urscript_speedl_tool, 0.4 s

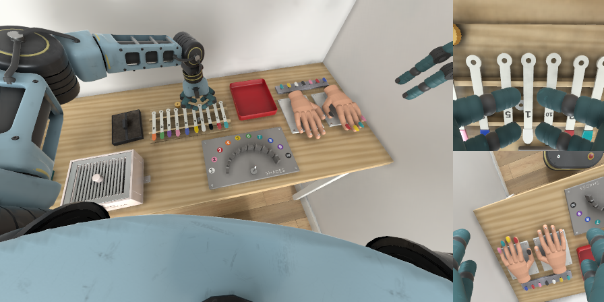R 384 209 229, 0 100 0, -99 0 11, 112, tips 19 -66 131, 19 66 131, -19 66 131, -19 -66 131. L -103 500 445, 0 100 0, 98 0 20, 12, tips 19 14 109, 19 -14 109, -19 -14 109, -19 14 109. Base. Head 6 63. Camera 1372, 0 89 45, 100 0 0

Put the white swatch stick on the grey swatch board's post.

speedl(in_tool([0.000, 0.000, 0.000, 0.00, 0.00, 0.00]), a=5) # right
rq_move(0) # right
set_thumb([0.000, 0.000, 0.000]) # right
set_index([0.000, 0.000, 0.000]) # right
set_middle([0.000, 0.000, 0.000]) # right
set_ring([0.000, 0.000, 0.000]) # right
speedl(in_tool([-0.011, 0.000, 0.029, 0.00, 0.00, 0.00]), a=5) # left
rq_move(226) # left
set_thumb([0.000, 0.000, 0.000]) # left
set_index([0.000, 0.000, 0.000]) # left
set_middle([0.000, 0.000, 0.000]) # left
set_ring([0.000, 0.000, 0.000]) # left
set_base([0.000, 0.000, 0.000])
set_head([0.00, 0.00])
